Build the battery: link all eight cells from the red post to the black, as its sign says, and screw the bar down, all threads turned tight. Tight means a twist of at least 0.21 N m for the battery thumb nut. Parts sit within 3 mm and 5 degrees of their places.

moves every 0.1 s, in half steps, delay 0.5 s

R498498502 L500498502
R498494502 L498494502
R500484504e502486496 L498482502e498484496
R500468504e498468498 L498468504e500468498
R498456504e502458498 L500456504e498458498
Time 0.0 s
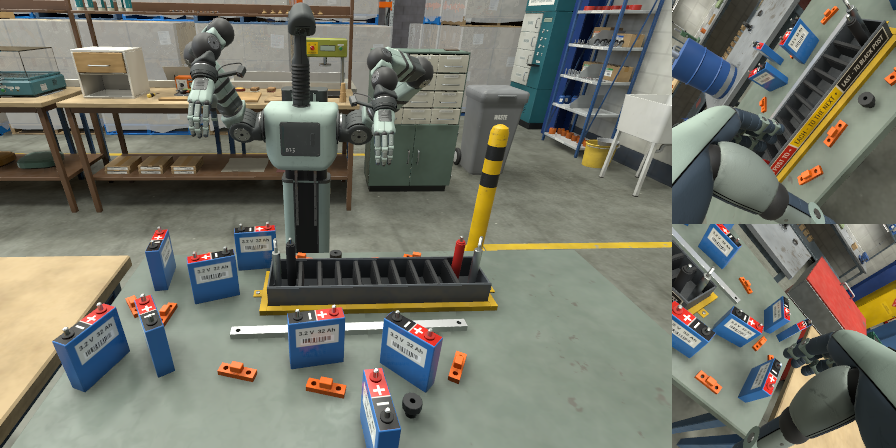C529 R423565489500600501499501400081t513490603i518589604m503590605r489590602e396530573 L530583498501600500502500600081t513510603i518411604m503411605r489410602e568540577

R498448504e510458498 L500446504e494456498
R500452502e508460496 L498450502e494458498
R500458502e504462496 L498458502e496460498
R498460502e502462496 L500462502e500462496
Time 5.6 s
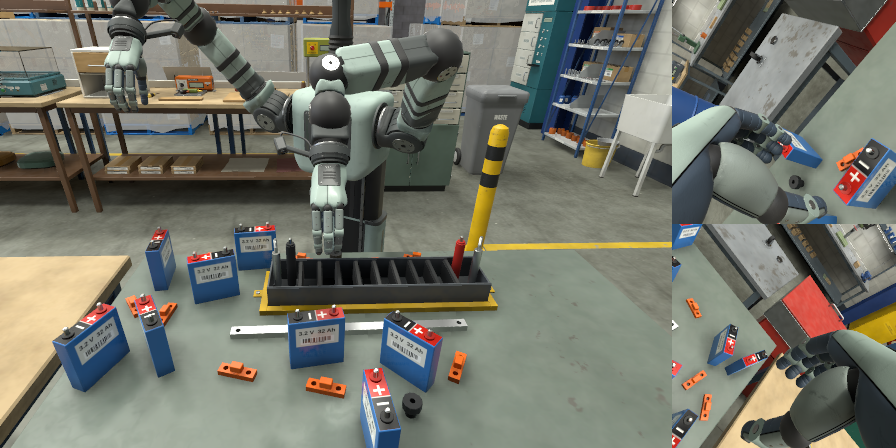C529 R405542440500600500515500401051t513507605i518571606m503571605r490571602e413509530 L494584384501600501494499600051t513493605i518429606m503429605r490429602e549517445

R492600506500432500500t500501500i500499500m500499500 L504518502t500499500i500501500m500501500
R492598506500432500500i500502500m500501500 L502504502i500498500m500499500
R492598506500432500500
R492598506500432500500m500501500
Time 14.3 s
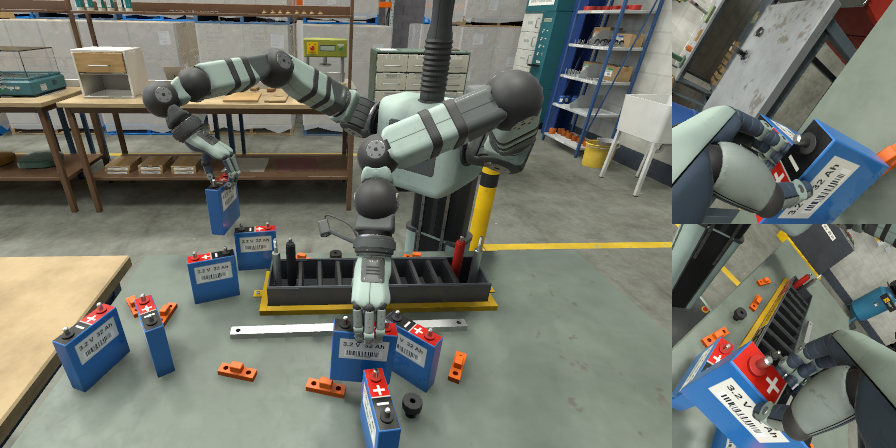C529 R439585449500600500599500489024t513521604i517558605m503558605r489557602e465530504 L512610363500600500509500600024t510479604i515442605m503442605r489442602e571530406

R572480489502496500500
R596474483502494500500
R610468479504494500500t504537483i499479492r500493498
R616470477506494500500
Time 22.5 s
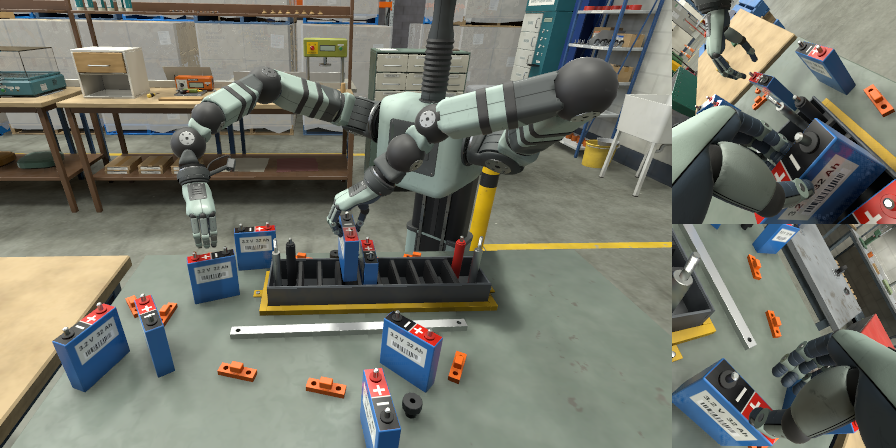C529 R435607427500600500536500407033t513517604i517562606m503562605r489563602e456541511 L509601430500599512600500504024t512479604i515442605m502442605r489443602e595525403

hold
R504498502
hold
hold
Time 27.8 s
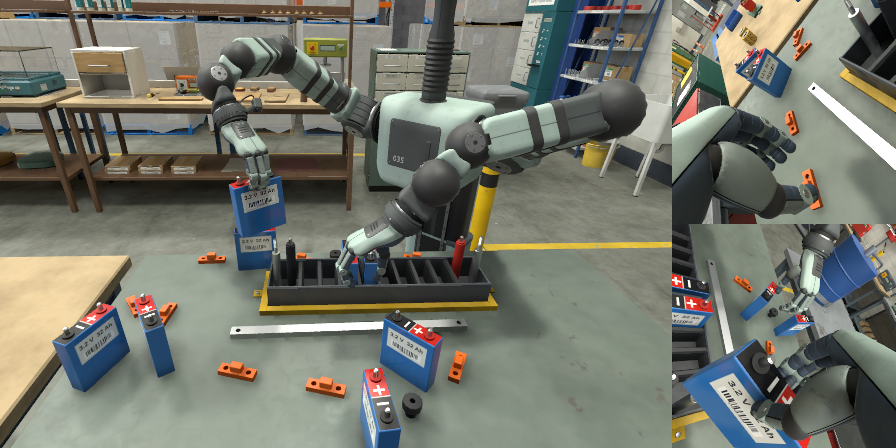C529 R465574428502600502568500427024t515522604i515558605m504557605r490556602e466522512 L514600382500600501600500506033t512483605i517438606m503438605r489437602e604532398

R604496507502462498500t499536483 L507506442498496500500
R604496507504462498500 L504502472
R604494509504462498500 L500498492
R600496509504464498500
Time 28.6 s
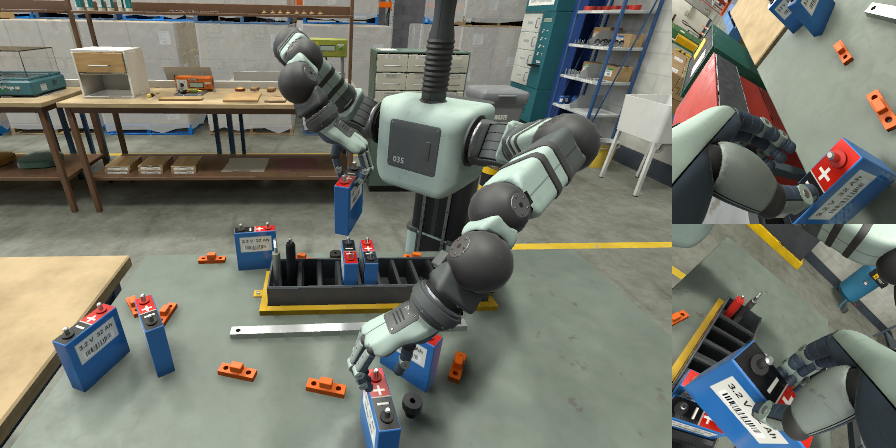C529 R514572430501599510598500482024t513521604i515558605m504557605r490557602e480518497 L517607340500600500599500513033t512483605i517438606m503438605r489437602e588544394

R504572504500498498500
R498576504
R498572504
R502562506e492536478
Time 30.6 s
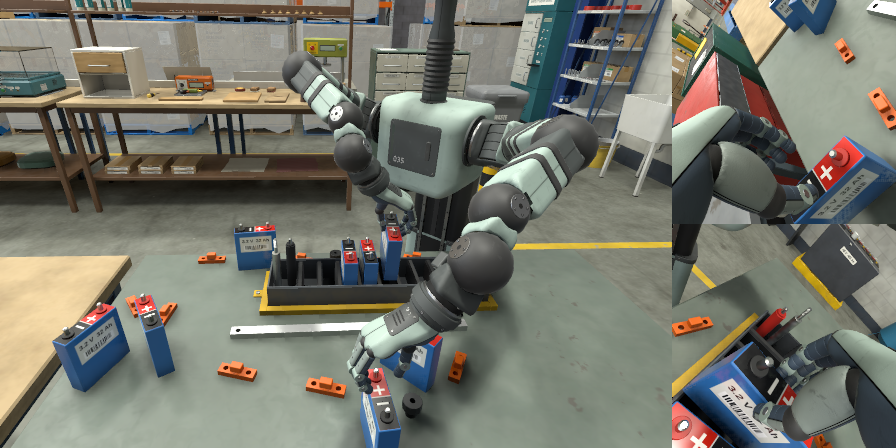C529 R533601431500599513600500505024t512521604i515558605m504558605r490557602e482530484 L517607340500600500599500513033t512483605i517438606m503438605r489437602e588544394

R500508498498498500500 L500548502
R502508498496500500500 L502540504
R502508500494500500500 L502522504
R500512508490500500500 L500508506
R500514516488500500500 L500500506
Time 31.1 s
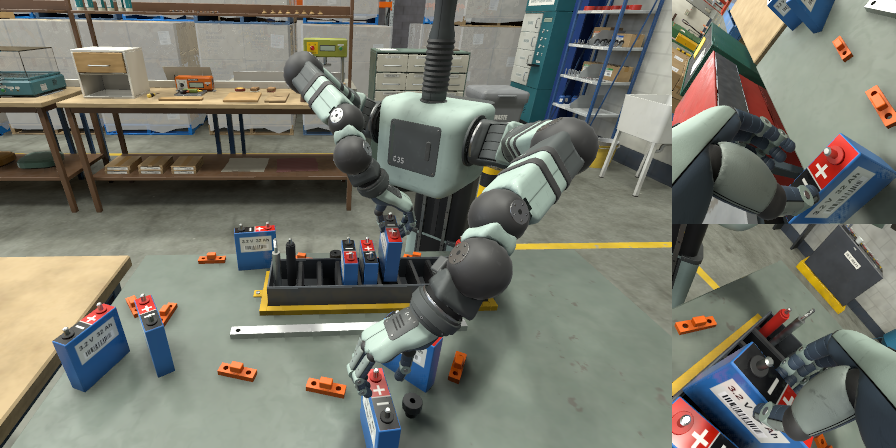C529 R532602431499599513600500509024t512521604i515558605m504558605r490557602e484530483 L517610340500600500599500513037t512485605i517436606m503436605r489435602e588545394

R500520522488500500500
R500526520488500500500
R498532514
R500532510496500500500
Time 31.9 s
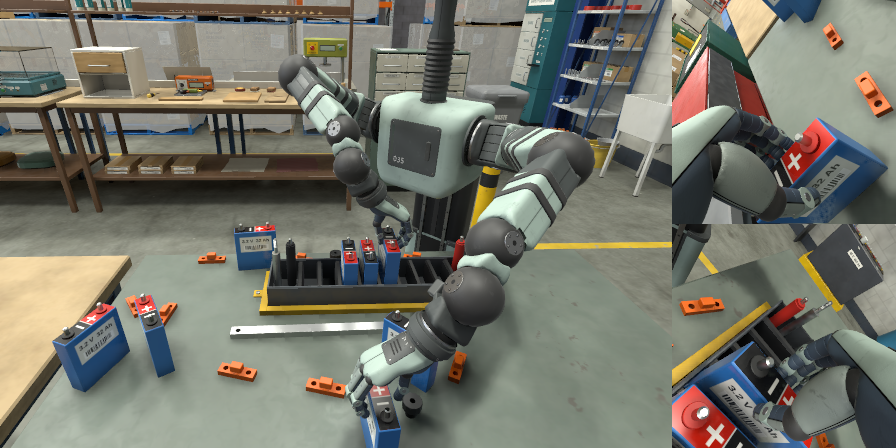C529 R532611432499600501600501510024t512521604i515558605m504558605r490557602e480532485 L517619340500600500599500513039t512486605i517435606m503435605r489435602e588550393

hold
hold
R500498502t501528489i502480493m500492497r501497499 Lt500497500i500502500m500502500r500502500
Rt500510498i501494499m500497500r500499500 Lt500494500i500506500m500505500r500505500
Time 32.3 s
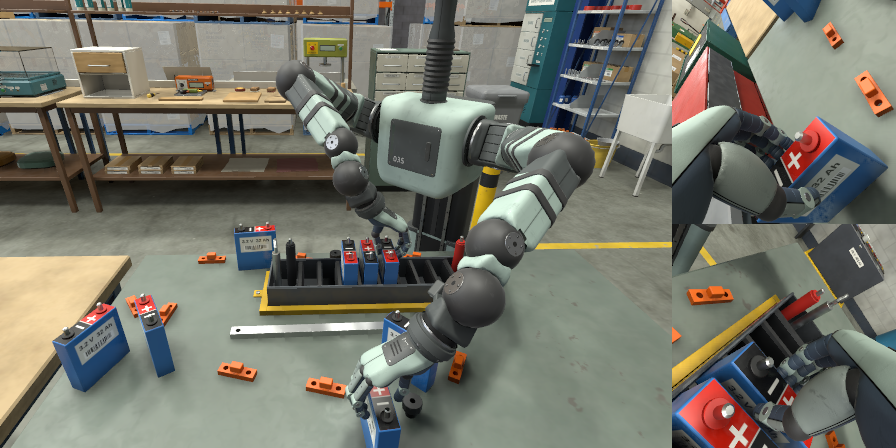C529 R532617433499600500600501510024t512521604i515558605m503558605r489557602e479535484 L517619340500600500599500513039t512486605i517435606m503435605r489435602e588550393

Rt500499500i499500500m500501500r500501500 Lm500505500
R500498504i499501500 Lt500495500i500506500m500505500r500505500
Ri499501500m500501500r500501500 Lt500495500i500502500m500505500r500505500
Rt500500499i499501500m500501500r500501500 Lt500495500m500505500r500505500
Rt500498500i499503500m500503500r500503500 Lt501492498i500506498m500502499r500501500
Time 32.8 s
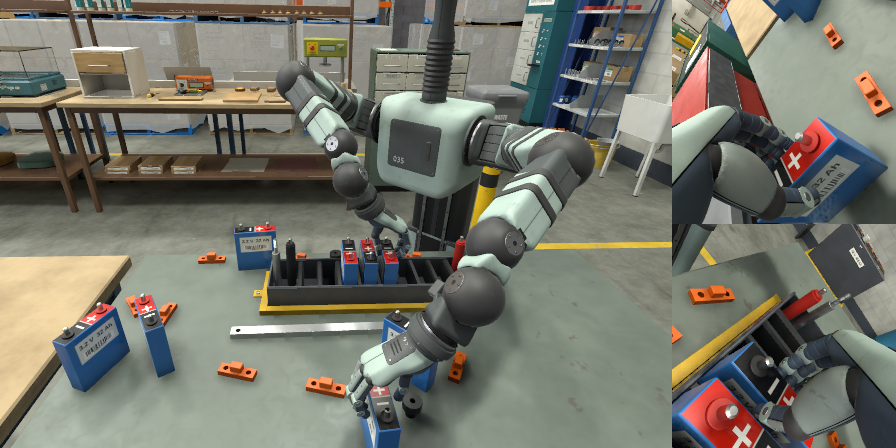C529 R532618433499600500600501510024t512521604i517558605m503558605r489557602e479535483 L517619340500600500599500513037t512485605i517436606m503435605r489435602e588550393

Rt500494500i500505500m500505500r500505500 Lt502477493i500514496m500505498r501503499
Rt500495500i502503500m501503500r501503500 Lt504465484i500521493m501509496r501506498
Ri502501500m501501500r501501500 Lt505463482i499522492m501511496
R498498504i502498500m501499500 Lt505463482i499524491m501512495
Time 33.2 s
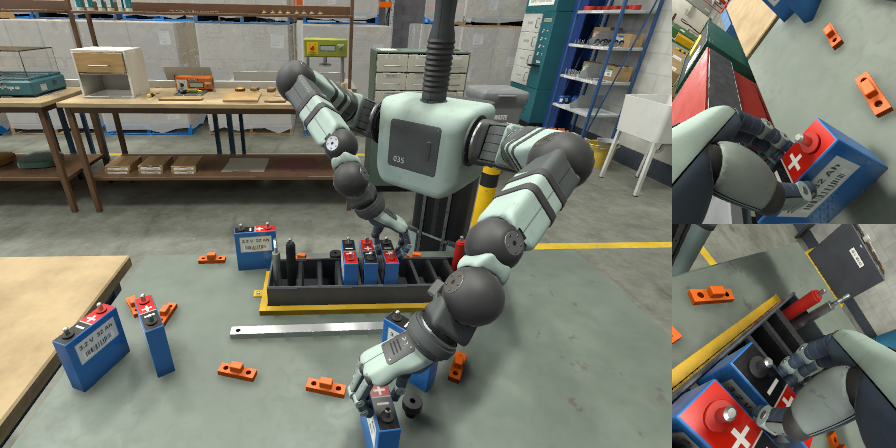C529 R532618433499600500600501510028t512519605i516560606m503560606r488559602e479535483 L517619340500600500599500513028t512481605i517440606m503441606r489441602e588550393

R498484504 L500490504t504464482
R496464504m500499500 L500482508
R492438506500504498500 L496464520m500512496
R482422512500512498500t500499501 L494444534500500502500
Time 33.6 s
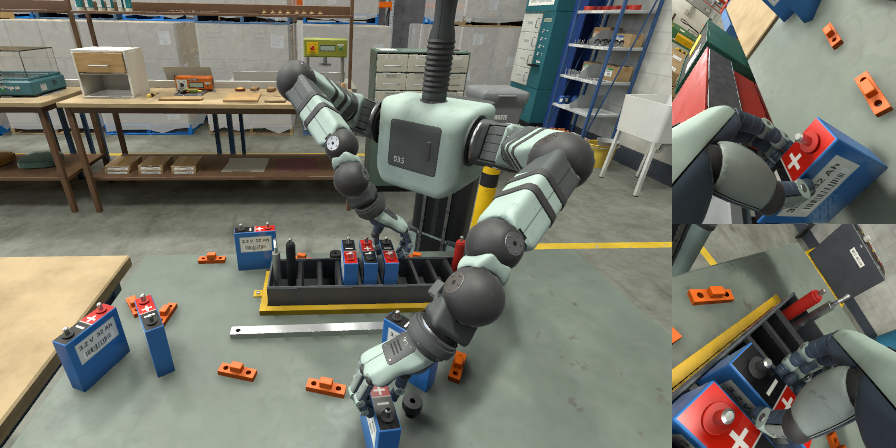C529 R532618433499600500600501510034t512517604i516564606m503564606r489563602e479535483 L517619340500600500599500513024t513478604i518442605m503441605r490441602e588550393

R454434524500526500500t500502501e462478556 L489428564502502502500e522462508
R424458533500542500500t500502500e443492573 L483426592
R400478537498554500500e435502589 L477428608504502500500
R388494539498560500500 L475430612506504500500
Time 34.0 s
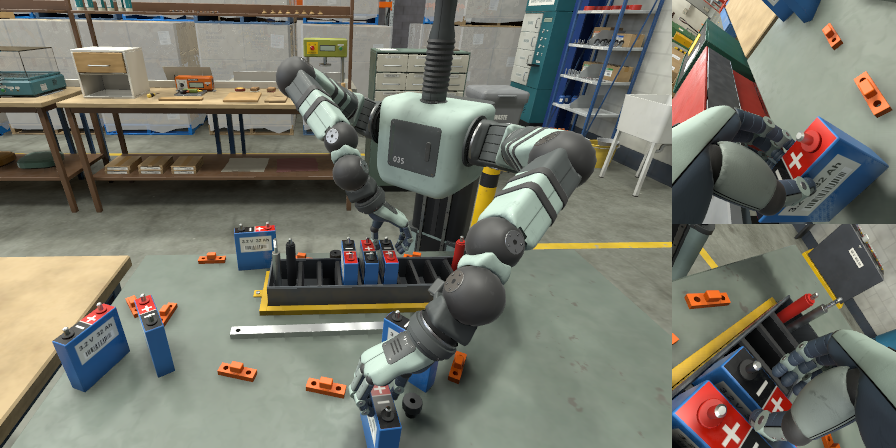C529 R531610433499600500600501508035t512515604i517562606m504562606r489562602e478531487 L517617341500600500599500513024t514478605i520442605m504442605r490441602e589547393

R386500539500562500500 L475430614506504500500
R388500537500562500500 L479432614504504500500
R390504539500562500500 L479432616504504502500
R390508539500562500500 L479436616506504502500
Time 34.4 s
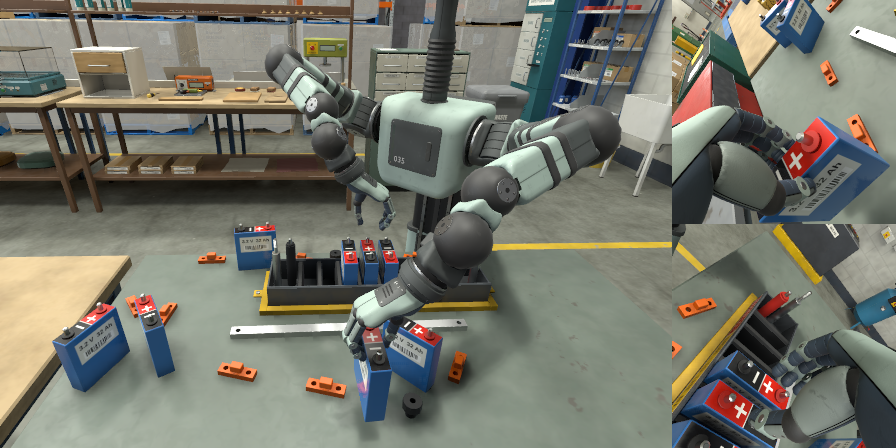C529 R519600437499600500599501484034t512516605i517562606m504562606r489562602e470527498 L514605356499600501599500512024t514479605i520443605m504442605r490441602e595540395

R388516539500562500500e479532578 L479446614
R386522537500562500500 L477460614504502500500
R390522537500560500500 L475478614506504500500
R402518533498556502500 L479496612506504500500e468492508
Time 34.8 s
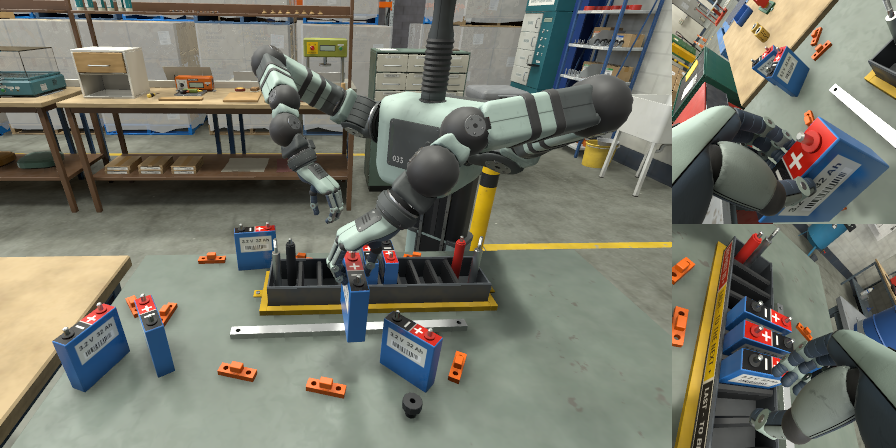C529 R493600445500600500580500440033t512516604i517562606m504562606r489562602e459529521 L509591381500600505600500509024t514479605i520443605m504442605r490442602e600530399

R430512525498542502500 L483526602504504500500e460504502
R460504514500524502500 L485554586504502500500e454510498
R482500504502510502500 L491568558504502502500e456520492
L496570532
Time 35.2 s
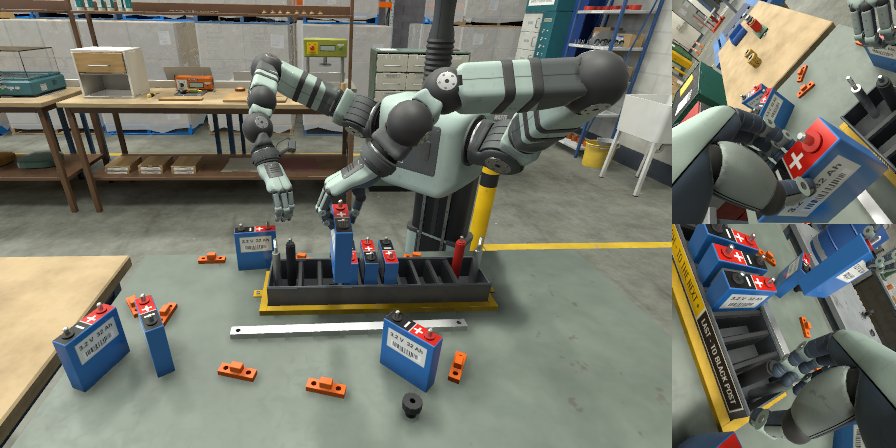C529 R468605453501600500543500410033t512516604i517562606m504562606r489562602e454536539 L503581406499600508600500507024t514479605i520443605m504442605r490442602e599522404

R506498500500500500500 L502552512
L504526504
L504506502
R504498502
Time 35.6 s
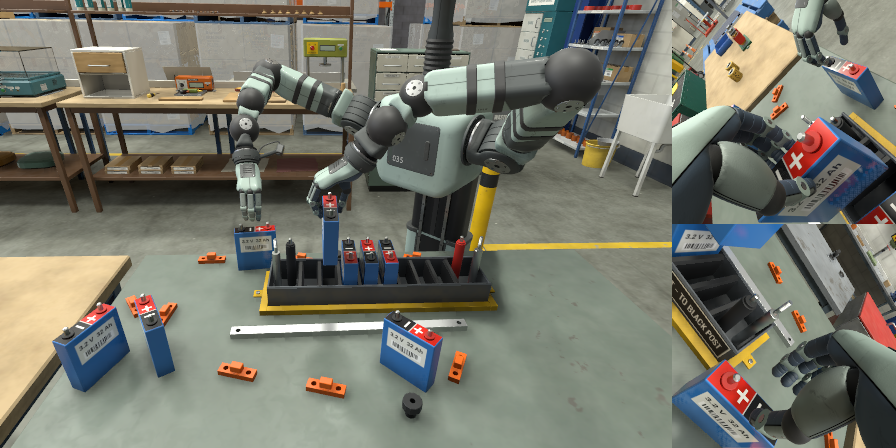C529 R453607458500600500518500402033t512516604i517562606m504562606r489562602e453540548 L499590427500599511600500504024t514479605i520443605m504442605r490442602e590522405

hold
hold
hold
hold
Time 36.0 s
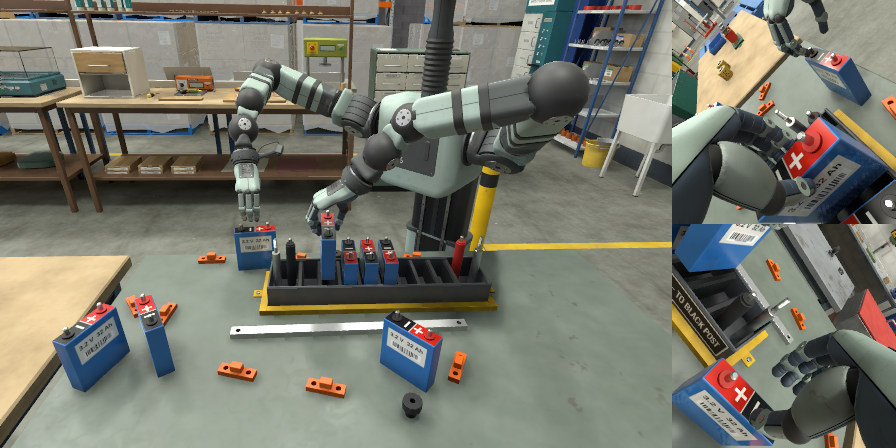C529 R453607457500600500517500401033t512516604i517562606m504562606r489562602e453540548 L498601430499599512600500504024t514479605i520443605m504442605r490442602e585526403

R506498500 L506494500
L506494500
R506498500
R504498500 Lt504463482
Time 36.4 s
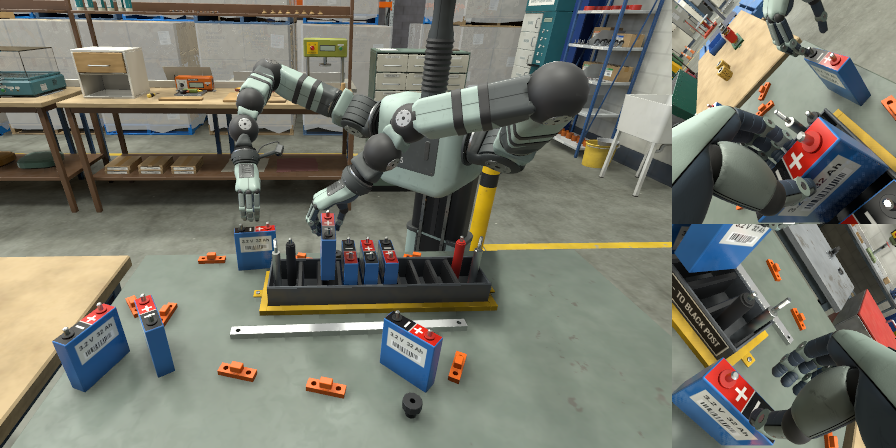C529 R453607457500600500517500401033t512516604i517562606m504562606r489562602e453540548 L498601430499599512600500504024t514479605i520443605m504442605r490442602e585527403

hold
hold
R502510502t500497500i500503500m500503500r500503500 L508502498
R502524502 L510508496
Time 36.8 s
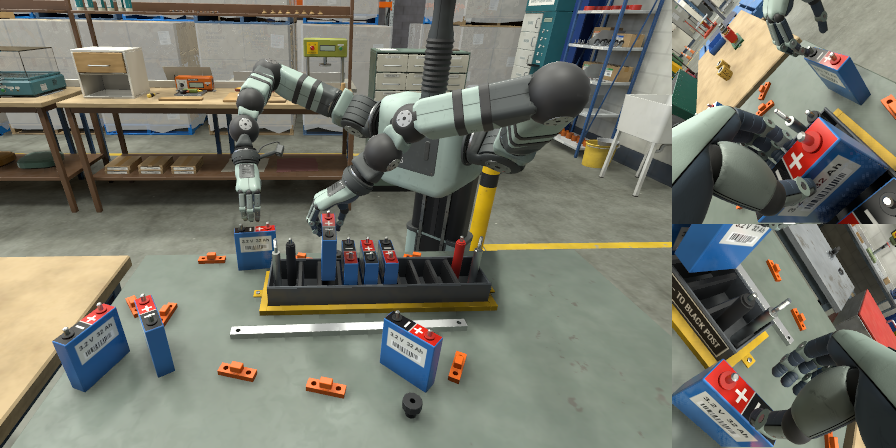C529 R454607457500600500517500401033t512516604i517562606m504562606r489562602e453540548 L498601430499599512600500504024t514479605i520443605m504442605r490442602e585527403

R502540502r500503500 L508510496502500498500
R502550502 L504510496
R502542502 L502510494498500500500
R502524502 L502508494494500502500
R502510502 L502508504490500500500
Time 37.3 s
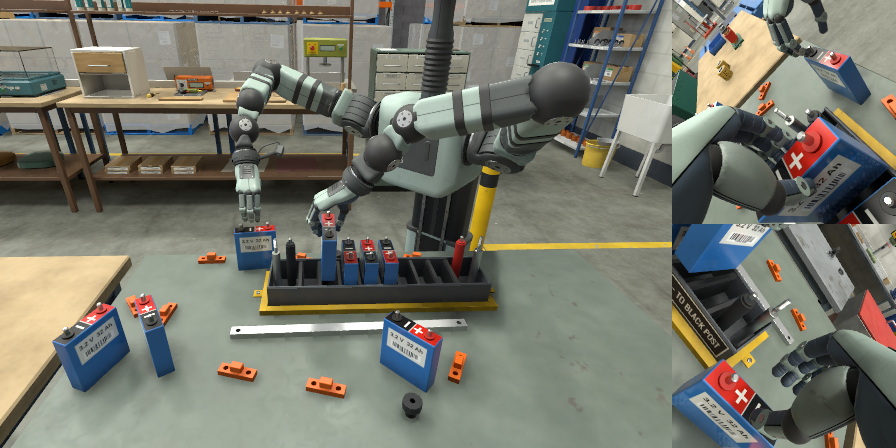C529 R454608457500600500517500402034t512516604i517562606m504563606r489563602e453540548 L499601429499599512600500504024t514479605i520443605m504442605r490442602e586527403

L504512514486500500500
L502520518486500500500
L502528518490500500500
L502532512494498500500
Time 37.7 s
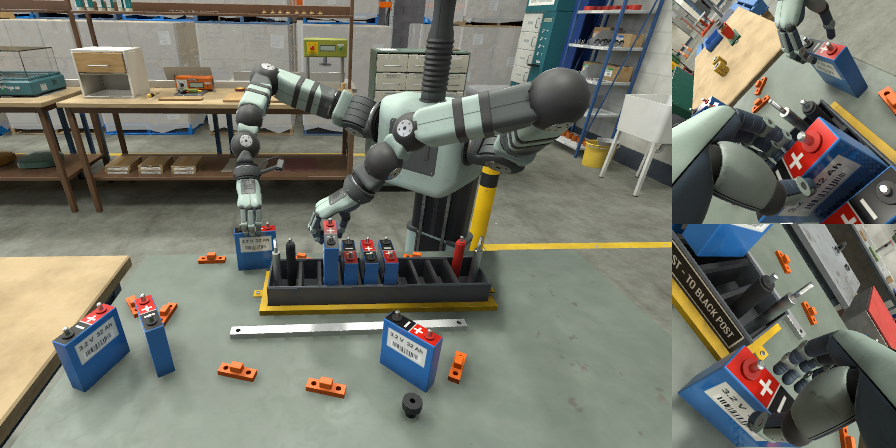C529 R453618457500600500517500402039t512514604i517565606m503565606r489566602e451543546 L499605428500599512600499504024t514479605i520443605m504442605r490442602e585529402

R504498500 L504532508
L504524504498500500500
L504516502t504463481i496524490r501506498
hold
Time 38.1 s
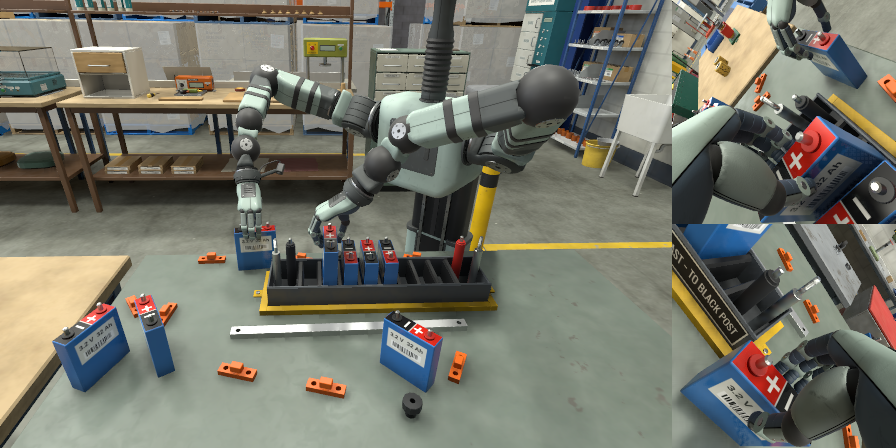C529 R453619457500600500517500401039t512514604i517565606m503565606r489566602e451544546 L499609430500600503600500504024t514479605i520443605m504442605r490442602e581528403

L504498502i498523491
Li503521493
hold
hold
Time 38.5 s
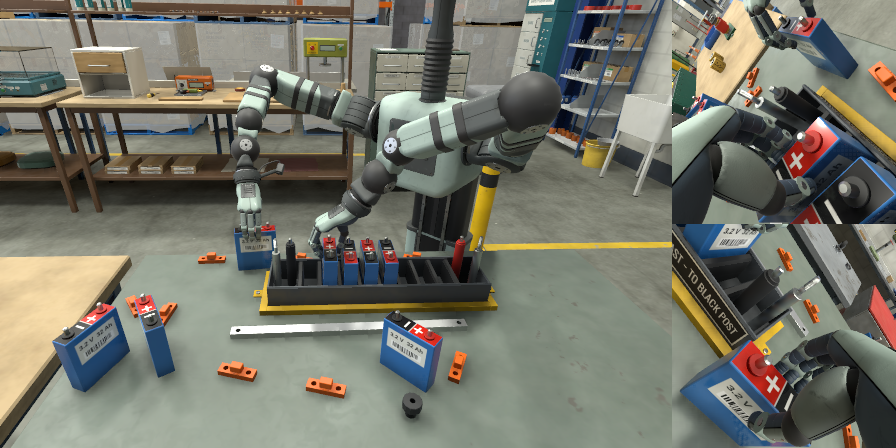C529 R453620457500600500517500401039t512514604i517565606m503565606r489566602e451544546 L499617431500600500600500504024t514479605i520443605m504442605r490442602e576530403

hold
Rt500504500i500496500m500496500r500497500 L504500500t502480493i501512497m500506498r500503499
Rt500506500i500494500m500494500r500495500 Lt499500500i499500500m500501500r500501500
Ri500494500 L504498500t500501500m500499500r500499500
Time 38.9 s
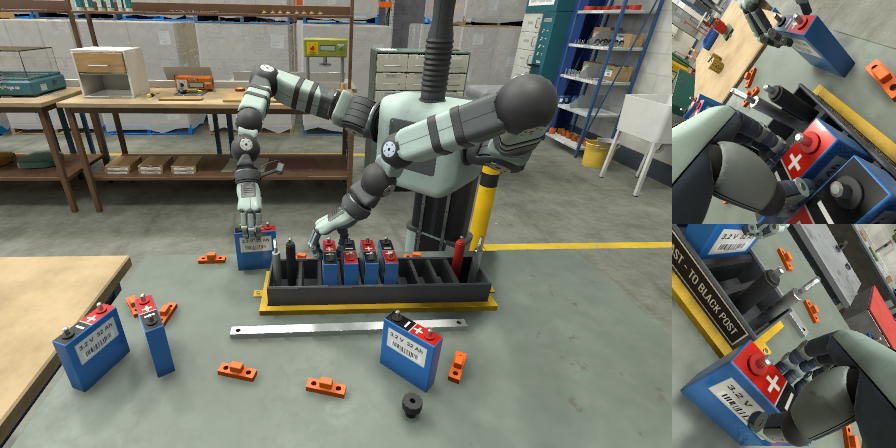C529 R453619457500600500517500401039t512514604i517565606m503565606r489566602e451544546 L499618432500600500600500504024t513478604i513442605m503442605r490442602e575531403

Rt500504500i500493500m500494500r500495500 Li499499500
Rt500504500i500498499m500499499r500495500 Li500499500m500499500r500499500
Rt501500500i500497499m500499499r500495500 Lt500500499i500499500m500499500r500498500
Rt501515496i500490497m500496498r500494500 Lt500504500i500495500m500495500r500495500
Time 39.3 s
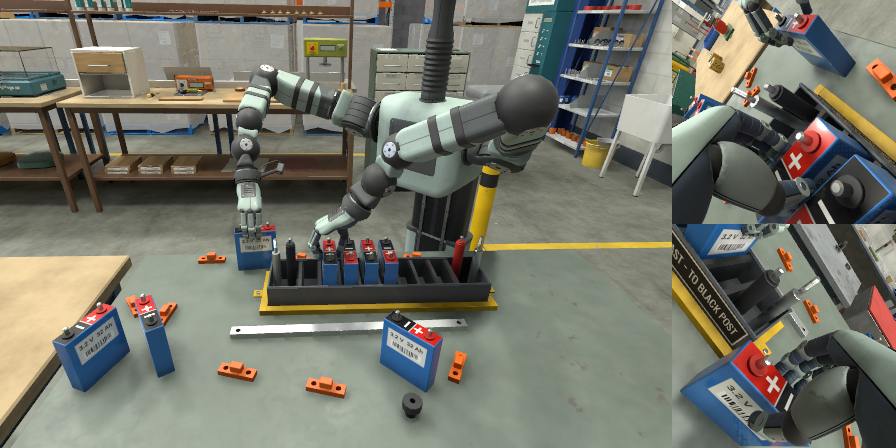C529 R453619457500600500517500401036t512515604i517563606m504563606r489564602e451544546 L499618432500600500600500504025t513479604i515442605m504442605r491442602e575531403

Rt503529490i500482495m500491498r501496499 Lt500506500i501495500
Rt504537483i499478492m500489496r501494498 Lt499506500i501497499m500498499r499497500
Rr501493498 Li503500500m500501500r499500500
R504488502t504537483i499477492m500488496r500494498 L506494500i502502500m500502500r499502500
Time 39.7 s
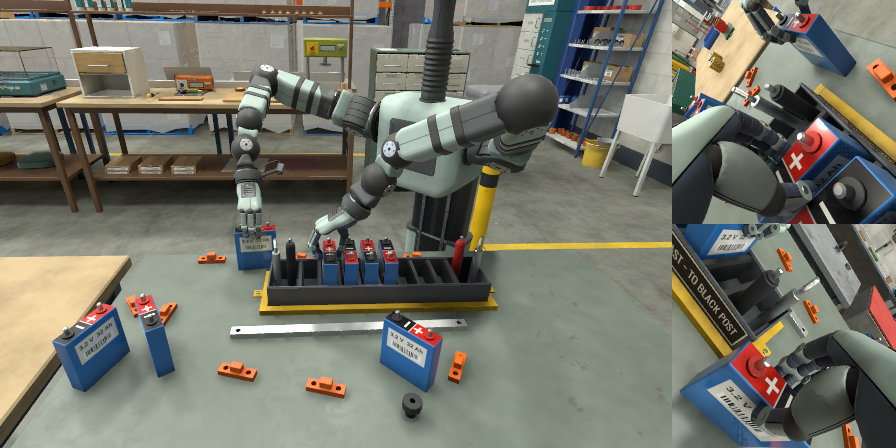C529 R453619457500600500517500401028t512519605i518559606m504559605r489559602e451544546 L499618431500600500600500504028t513481605i514440605m503440606r491440602e575531403

R504472502t504536483 L506486500
R504442498i500476491 L506470502t499505501
R506410498e512472508 L506452502
R506390500 L506450502t499501501
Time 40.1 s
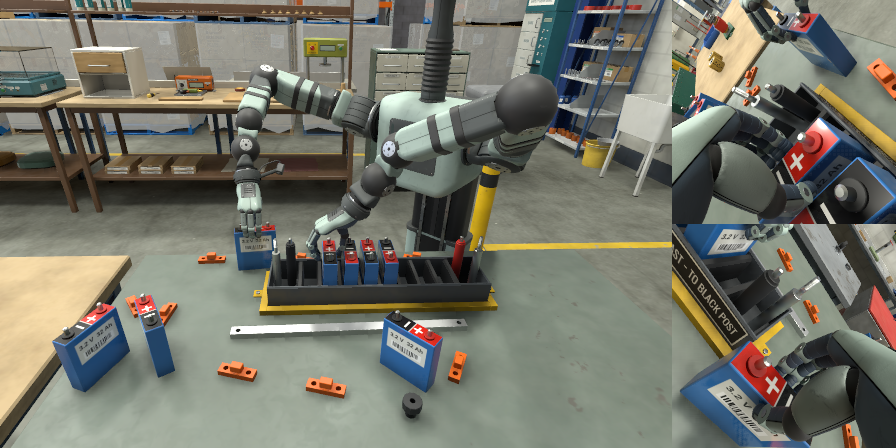C529 R453620457500600500517500402024t513521604i517557605m503558605r490558602e451544546 L499618431500600500600500504033t513482604i515436605m503436605r490436602e575531403

R506388502 L504462502t500497500
R504392500 L502478502
R502398498
R502412498
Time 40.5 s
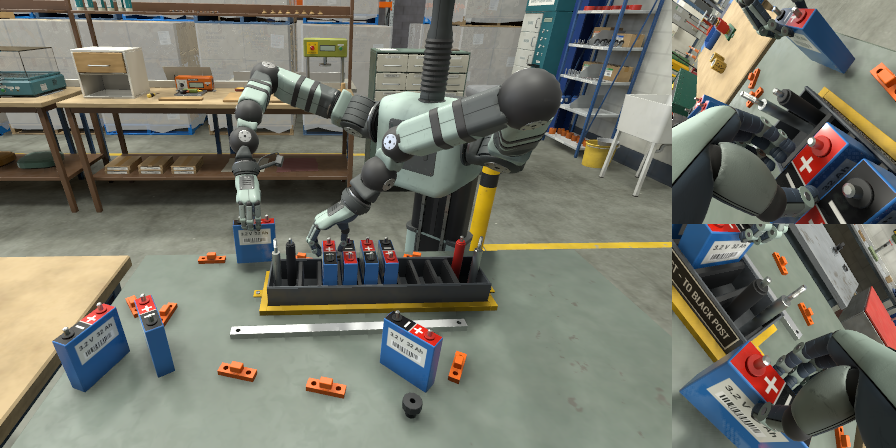C529 R453612457500600500517500402024t513520604i520557606m503557605r489557602e452542547 L499613431501600500600499504036t512486604i517437605m503438605r489437602e577529404

R504442500 Lt500499500
R506466502
hold
hold
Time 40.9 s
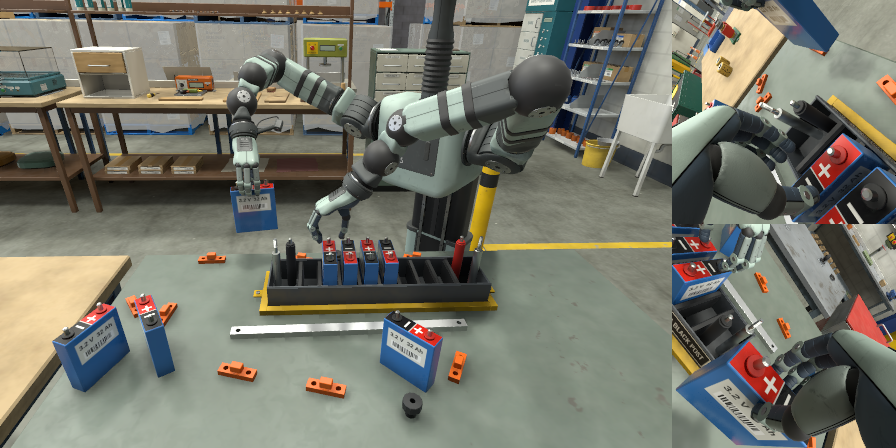C529 R453589457500600500517500402024t514520605i521556606m503557605r489557602e456534549 L499606432500600500600500504034t512484605i517438605m503438605r489437602e580525406

hold
hold
R504494500
hold
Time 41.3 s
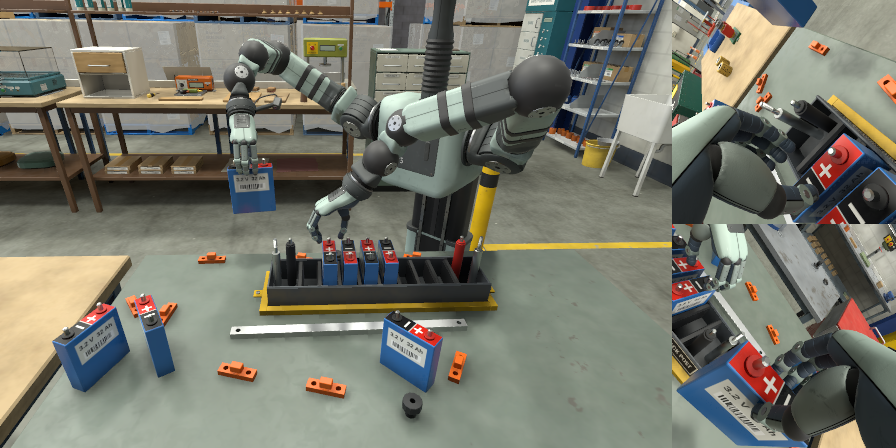C529 R453579457500600500517500402024t514520605i521556606m503557605r489557602e459528549 L499607431500600500600500504033t512484605i517438605m503438605r489437602e580525406

L504498500 B500497505
B500491513
B501485523
B501479532
B501474540
